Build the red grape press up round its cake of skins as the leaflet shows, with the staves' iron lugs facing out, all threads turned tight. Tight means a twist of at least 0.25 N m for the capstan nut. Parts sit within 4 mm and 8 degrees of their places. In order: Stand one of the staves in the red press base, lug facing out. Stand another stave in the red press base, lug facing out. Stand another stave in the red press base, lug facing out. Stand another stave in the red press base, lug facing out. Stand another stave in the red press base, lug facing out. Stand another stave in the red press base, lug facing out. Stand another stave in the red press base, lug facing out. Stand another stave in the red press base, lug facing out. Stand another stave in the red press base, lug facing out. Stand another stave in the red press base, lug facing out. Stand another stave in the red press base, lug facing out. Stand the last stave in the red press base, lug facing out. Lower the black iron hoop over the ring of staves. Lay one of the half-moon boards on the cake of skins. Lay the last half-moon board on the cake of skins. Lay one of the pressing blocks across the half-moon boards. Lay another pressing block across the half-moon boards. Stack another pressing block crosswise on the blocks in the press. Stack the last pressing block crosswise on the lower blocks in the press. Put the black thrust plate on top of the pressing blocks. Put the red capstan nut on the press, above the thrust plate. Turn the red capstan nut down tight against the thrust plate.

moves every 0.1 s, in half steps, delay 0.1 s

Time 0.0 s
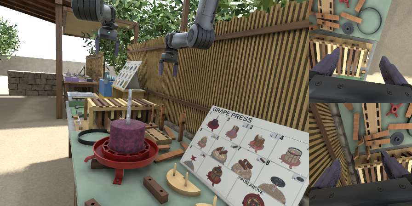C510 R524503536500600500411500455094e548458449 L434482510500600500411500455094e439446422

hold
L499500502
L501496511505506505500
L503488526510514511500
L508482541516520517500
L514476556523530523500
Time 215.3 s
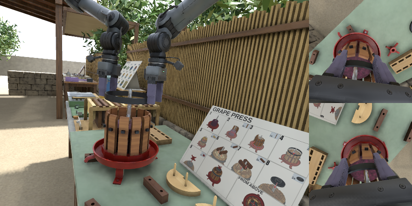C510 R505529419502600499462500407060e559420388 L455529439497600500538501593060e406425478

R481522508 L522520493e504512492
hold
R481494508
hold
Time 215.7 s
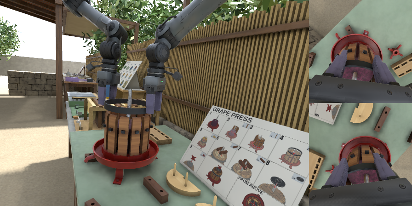C510 R505536419502600499462500407060e558424389 L455536439497600501538500593060e406428476

R480496506 L520496491
R482504505 L520504491500498493500
R482512505502498503500 L522514490
R482518505 L520518491
R480520506 L520518491
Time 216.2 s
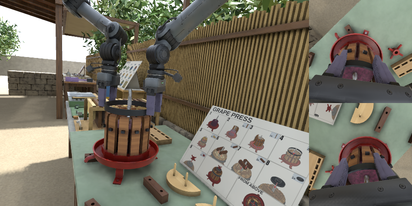C510 R505538418502600499462500407060e557425389 L455538438498600501538500593060e406430475

R480522506 L519522492
R480526506 L519526492
R478530507 L519530492
R480534509 L520534494
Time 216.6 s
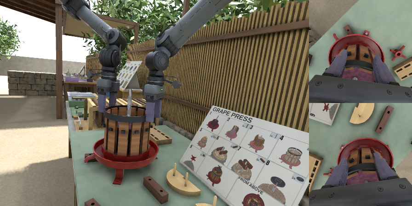C510 R505543418502600499462500407060e556428389 L455543438498600501538500593060e406433473

R480526506 L519526492
R480516506 L519514492
L522504493
hold
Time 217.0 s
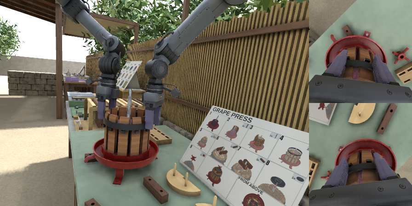C510 R505551418502600499462500407060e554432390 L455551438498600501538500593060e407437470

R478496507
hold
hold
R508500494502504503532e507490493 L487498506501500497500e487492513
R537504483501514502500 L461500517499500498500e471488524
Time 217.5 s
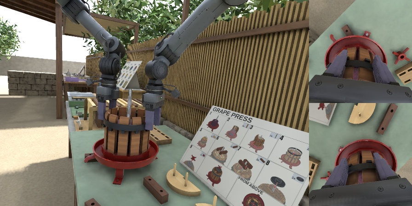C510 R505551418502600500462500408060e553432390 L456551438499600501538500593060e407438470

R554508473502544496500 L455494518
R545512470506574494500 L478484507499500498500
R535516467508586494500 L494486502
R527520468509586496500 L498494501499500498500
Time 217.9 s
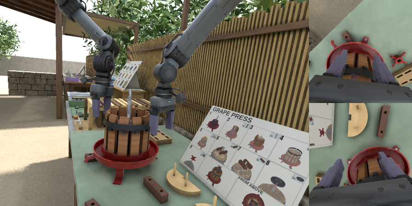C510 R515554412505600501428504431090e557431381 L449549441500600500538500592060e401435475

R520522469511586498500e503512457
R517522472511588498500e502510463
R519520471512586499500e499512460
R518522469513586498500e498512458
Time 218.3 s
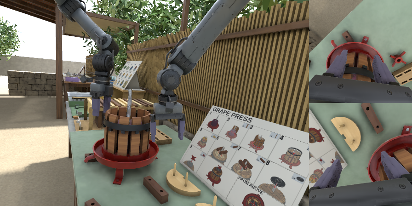C510 R520558406509599504401509491092e557433371 L449549441500600500538500592060e400434476

R519522468513588498500e497512459
R516524470516586502500e495510460
R519524468517586500500e493510461
R520524465517582501500e493510464
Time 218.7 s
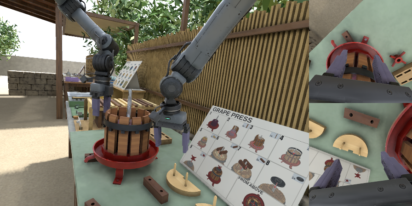C510 R524564398513599508417507556092e557436362 L449549441500600500538500592060e400434476

R514522471513562501500
R511514481508542502500
R506506491506520501500
L500500500
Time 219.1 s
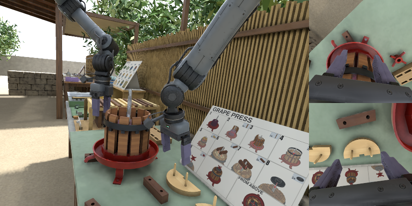C510 R527568393517598510448500585092e555438356 L449549441500600500538500592060e400434475

R499500498500500500500
R498500501
hold
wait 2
R509506506
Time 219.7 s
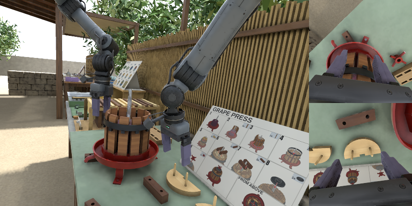C510 R527568393517598510449500586092e555438355 L449549441500600500538500592060e400434475

R519516511
R524530515
R522544514
R514554510
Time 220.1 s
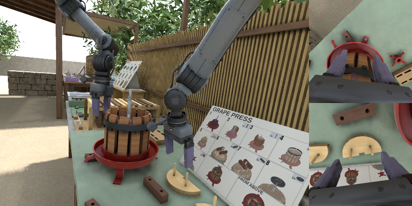C510 R531571395517598510449500586092e554440357 L449549441500600500538500592060e400434475

R512554507e476536526
R508542504
R505526504
R503512501
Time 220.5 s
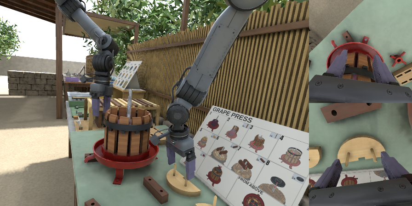C510 R533583397517598510448500586092e549447362 L449549441500600500538500592060e400434475

R500504500
hold
hold
R502500499500500500470
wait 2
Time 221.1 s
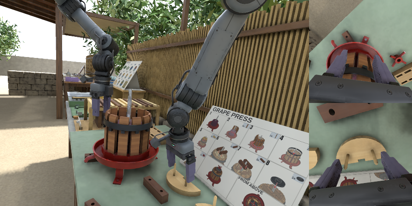C510 R534584397517598510448500586092e548448362 L449549441500600500538500592060e400434476

hold
hold
hold
hold
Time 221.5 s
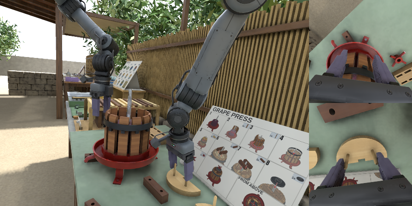C510 R534584397517598510448500586073e548448362 L449549441500600500538500592060e400434476

hold
R500496500
R500476500
R499454503499492498500
R492428510493466500500
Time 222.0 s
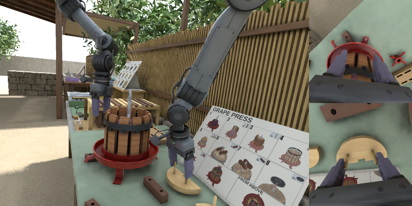C510 R533581397517598510448500585073e550447361 L449549441500600500538500592060e400434476

R482410517487442502500e540438502
R480406523485428503500e537438509
R475410527485422503500e529446512
R473416525486420504500
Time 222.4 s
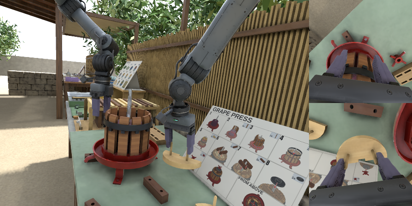C510 R530564400512599508420505559073e558434361 L449549441500600500538500592060e400434476

R475420527488420503500
R476422526489420505500
R476426526490420507500
R476428526493420507500e510464522
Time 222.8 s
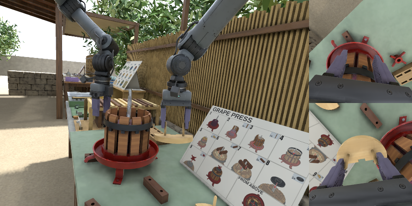C510 R524544406504600504400505493073e562425363 L449549441500600500538500592060e400434476

R475428527493422507500e510468525
R474430529496422508500e504476524
R471432532497420509500e503478527
R467434534497420509500e503478537
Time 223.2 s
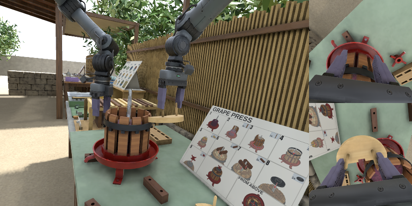C510 R518528413497600500423498437073e564418367 L449549441500600500538500592060e400434476

R462438540499420510500
R456450549501422512500
R450464555501422512500
R443486562503420512500
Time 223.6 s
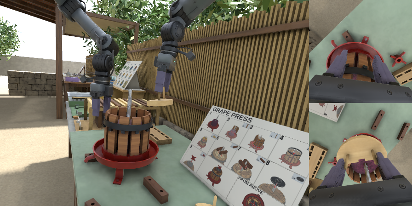C510 R509515422490599496474493404073e564414377 L449549441500600500538500592060e400434476

R440510565506422513500
R441542549507426514500e465524574
R446564527507432514500e465528559
R457554505506458508500e473532532
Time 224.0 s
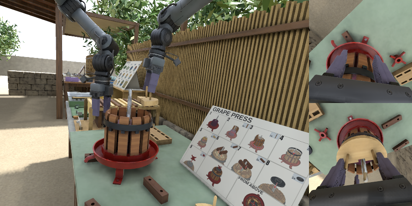C510 R496520434484598492533498406073e557418394 L449549441500600500538500592060e400434476

R467532491502484503500e485524513
R484514491
hold
hold
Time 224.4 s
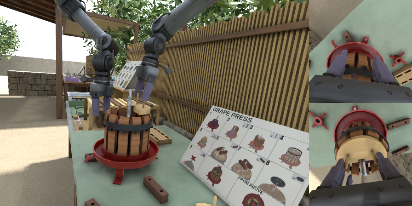C510 R491527433482598491546500411073e553423399 L449549441500600500538500592060e400434476

R500498500
hold
hold
R491500497
R483502492501498497500
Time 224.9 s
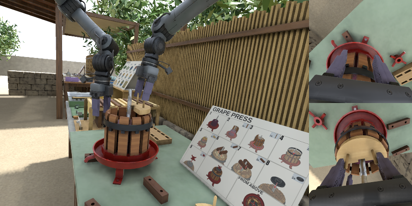C510 R490527433482598491545500411073e553423399 L449549441500600500538500592060e400434476

R486506493
R492510496
R496526498
R499542498
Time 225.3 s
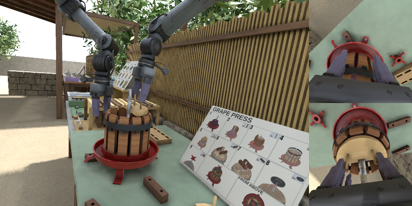C510 R488528432483598491546500411073e552424400 L449549441500600500538500592060e400434476

R497546499
R500542500
R498528501
R499516498
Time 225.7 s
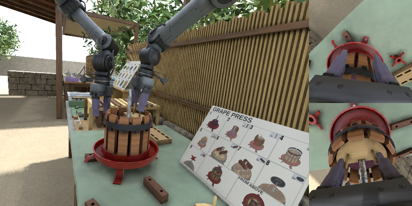C510 R487538432483598491546500411073e549429401 L449549441500600500538500592060e400434476

R500510500
R500508500
hold
hold
